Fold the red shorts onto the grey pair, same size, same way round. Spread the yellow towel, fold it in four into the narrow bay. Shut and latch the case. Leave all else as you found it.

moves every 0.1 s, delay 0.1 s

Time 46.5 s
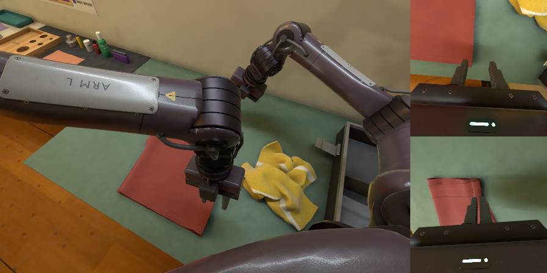C551 R524623390469591528584541463004e592570314 L504616294503599486593492465039e434523287 E480552

L485486513503498502505e495486493
L483487514504497502500
L483489513503497502500
L486491511502498502500
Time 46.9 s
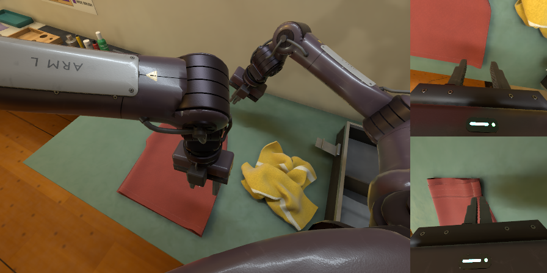C551 R524623390469591528584541463004e592570314 L499610300501600491595496468044e430517284 E480552

L491494507502499502500
L495497502
hold
hold
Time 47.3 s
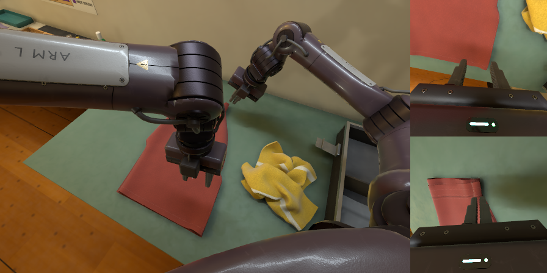C551 R524623390469591529584541463004e592570314 L494608304499600493595499470044e429515283 E480552

R505496497500498498506 L492499499500498500500
R511492496500495496516e502490502 L483499499500495500503
R516488495499492494500e503484503 L474498499501493500500
R521486493499490492527e503482503 L467497500501491500500
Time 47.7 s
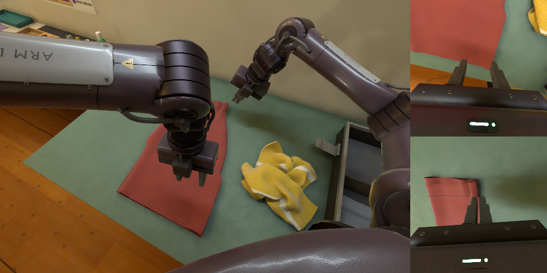C551 R528621389471592527587537468005e593568314 L489607304499600493597499475044e425515282 E480552

R523486493499489492500e503483502 L465497501501491500500
R524486493499488492514e505476501 L465498500501491500500
R524486494499488491500e505468501 L465497500501490500500
R525485494499489491511e504467501 L464497500501490500503
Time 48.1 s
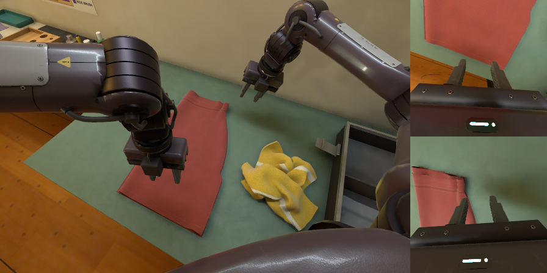C551 R539615386479595521595525483041e596559314 L474607305500600495599499489047e412515276 E480552

R524485493499489491500e503470499 L463497500501491500500e476497481
R524485493499489491511e502471498 L464497500501491501500e482490479
R525485493499489492500e501471497 L465497500501491501500e483492480
R525485493499490492510e500473496 L465497500501491500500e481499481
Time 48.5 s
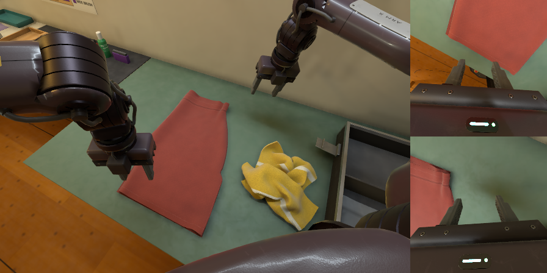C551 R550609384488598516599512500063e599545313 L458605305500600496600500503050e401513267 E480552

R524485494499489491500e499473496 L464497500501491500500e480502481
R523485494499489491511e497474496 L464498500501491500503e482503482
R524485494499489491500e497475495 L464497501501490501500
R525485494499489491511e497477494 L464497501501490501504
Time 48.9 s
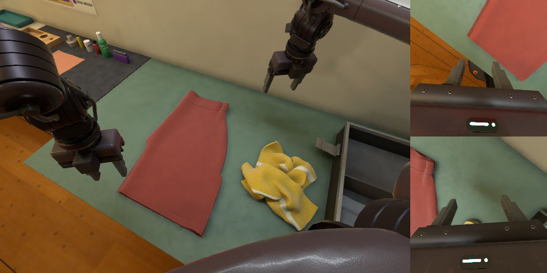C551 R559604382497599514599501515084e600533310 L444605306501600498599499516050e392514258 E480552

R524485494499489491500e497479494 L465497500501491500500
R523486494499490491505e497480494 L466497500502491500505
R519488495500492493500e497484495 L472498500501492501500
R513491496500494495500e497489497 L480499500500495501500
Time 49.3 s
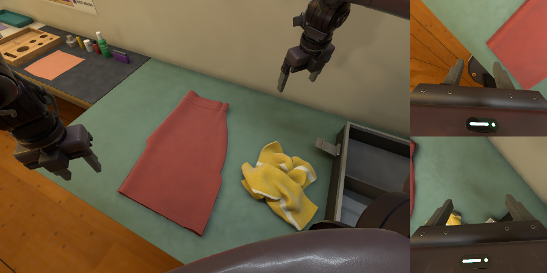C551 R571597380509599513594487533100e600524307 L427603307501600500595499532055e385515249 E480552

R507495497e497494500 L490499499
R502498498500499499500 L497499499501499500500
hold
hold
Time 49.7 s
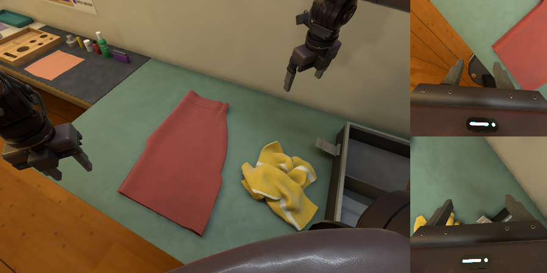C551 R574595379511598514592484537100e600521305 L423603307500600500594500535055e384516246 E480552

hold
B499504494
B498511484
B498518473
B497525463
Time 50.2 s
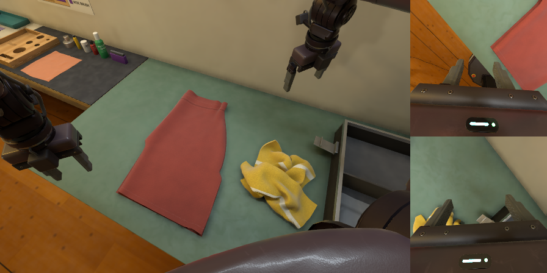C552 R574596379511598513592485537100e599521304 L423603307500600500594500535055e383516246 E480552

B496532454
B496537445
B496541438
B495546432
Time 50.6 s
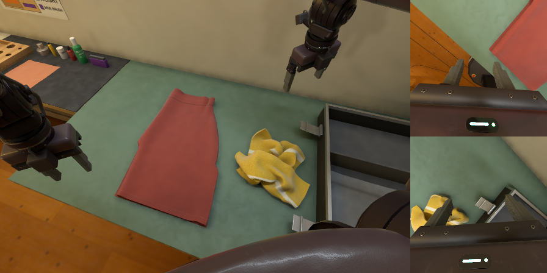C551 R574595379511598514592484537100e600521305 L423603307500600500594500535055e383516246 E480552

B495549428
B496550425
B496551423
B495552424
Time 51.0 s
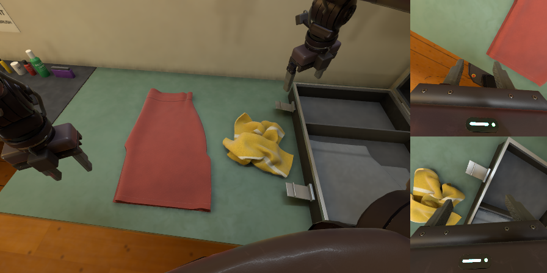C551 R574595379511598514592484537100e600521305 L423603307500600500594500535055e383516247 E480552

B495550426
B496547430
B496543435
B496539442
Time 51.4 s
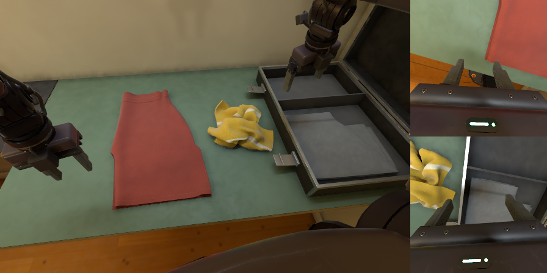C551 R574595380511598514592484537100e600521306 L424603307500600500594500535055e384516247 E480552

B496534450
B497527459
B497520469
B498514479
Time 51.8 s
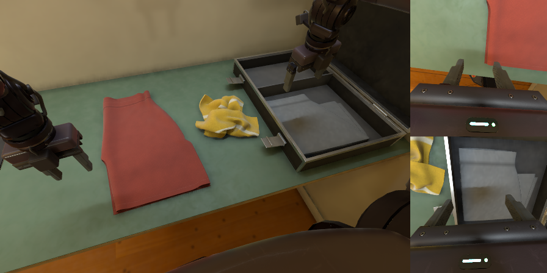C551 R574595380511598514592484537100e601521305 L424603307501600500594499535055e384516247 E480552

B499507490
hold
hold
hold
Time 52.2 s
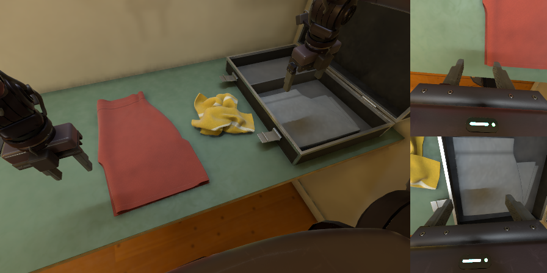C551 R574595379511598514592484537100e601521305 L424603307501600500594499535055e384516247 E480552

hold
hold
hold
hold
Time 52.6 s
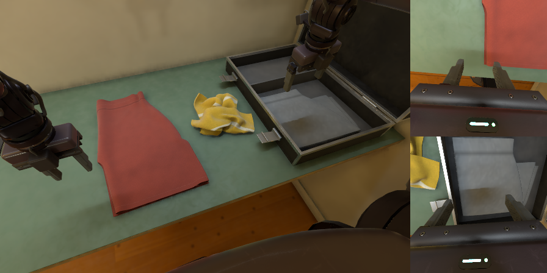C551 R574595379511598514592484537100e600521305 L424603307500600500594500535055e384516246 E480552

hold
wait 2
Re498497503 Le500498503
hold
R499500498e498494503 Le500495504
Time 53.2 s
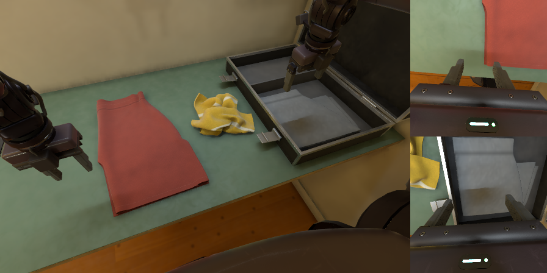C551 R574596379511598514592484537100e600521305 L424604307500600500594500535055e384516246 E480552

Re498492503 L499501498e500494505
R500499499e499490503 Le500493506
Re499490504 Le500492506
Re498489504 Le500491506
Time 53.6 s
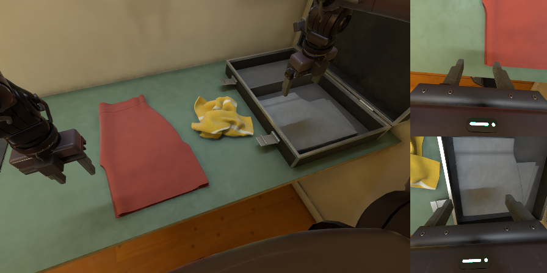C551 R574600379511598514592484537100e601522305 L423608307500600500594500535055e383517248 E480552

Re498488504 L500500499e500491507
Re498487505 Le500490507
Re498487505 Le500489507
Re498487505 Le500490507
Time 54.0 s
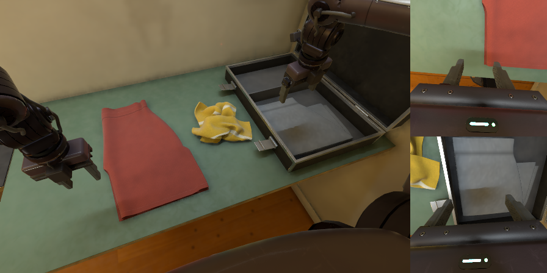C551 R574608379511598513592484537100e601525306 L424616307500600500594500535055e383521250 E480552

Re497486505 Le500490507
Re497486505 Le500490507
Re497486506 Le501490508
Re496485506 Le501489508
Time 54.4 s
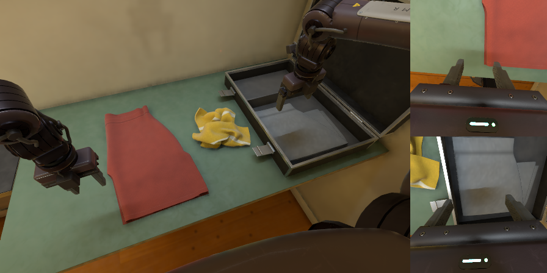C551 R574616379511598513592484537100e601527307 L424624307500600500594500535055e383524252 E480552

Re495485506 Le501490508
Re495486506 Le501491507
Re495488506 Le501491507
Re495488506 Le501491507
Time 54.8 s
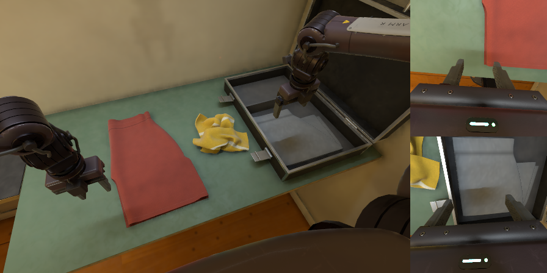C551 R574625379511598513592484537100e600530309 L424634307500600500594500535055e383529255 E480552

Re495487507 Le502491507
Re494487507 Le502491508
Re494486507 L499499499e502491508
Re493486507 Le502491507
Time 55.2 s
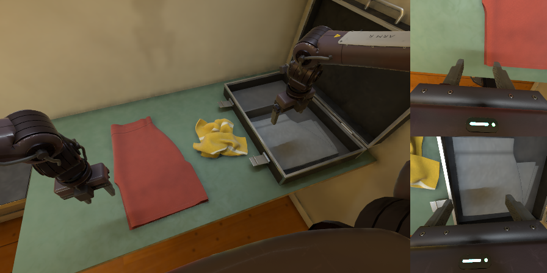C551 R574634379511598513592484537100e599533311 L424642307500600500594500535055e383533258 E480552

R499498498e494489506 Le502493506
Re495493505 Le502495505
Re495495505 L500499498e502496504
Le502497503
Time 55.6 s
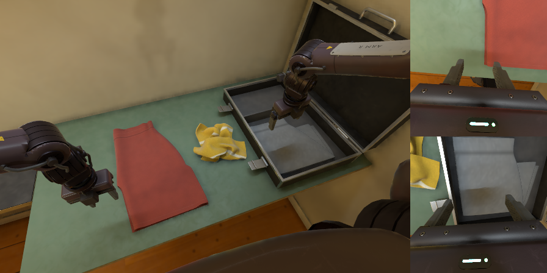C551 R574641379511598513592484537100e598535312 L424649307500600500594500535055e384537260 E480552

Re496497503 L499498499e501498502
hold
hold
hold
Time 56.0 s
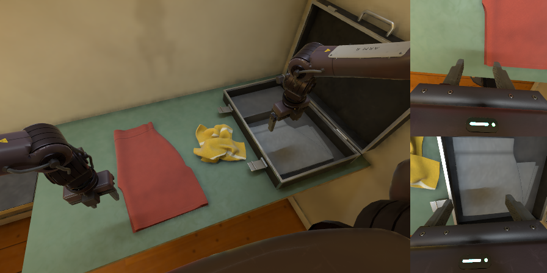C551 R574642379511598514592484537100e597535313 L424650307500600500594500535055e384537260 E480552

hold
R489501498500500502497e496506505 L499500502500503500500
R476505498500501504500e494511507 L498500506500507500500e502506505
R464510497500502505500e491516510 L498501510500511500500e502510505
